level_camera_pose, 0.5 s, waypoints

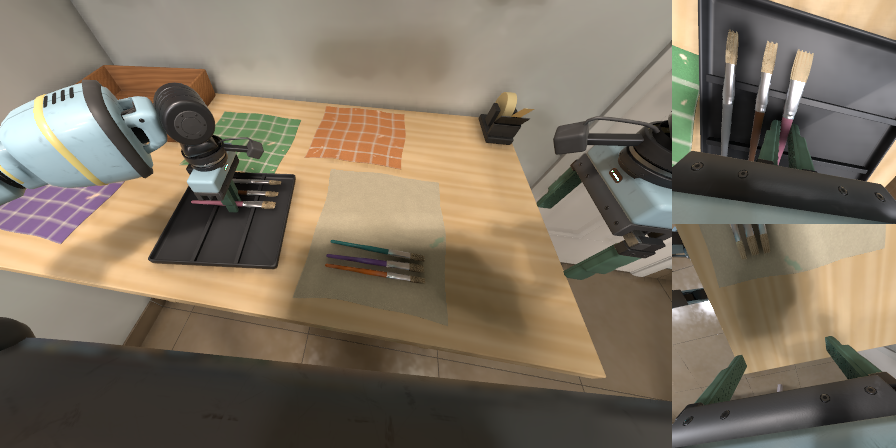R 323 285 184, 0 100 0, 18 0 98, 110. L -228 410 343, 1 100 -1, -4 -1 -100, 13. Base. Head 5 55. Camera 428, 0 82 57, 100 0 0
R581571296500600500518500598110 L443603336501600499496499400013 B500500500 E500500

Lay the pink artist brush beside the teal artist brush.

L443600336501600499496499400009
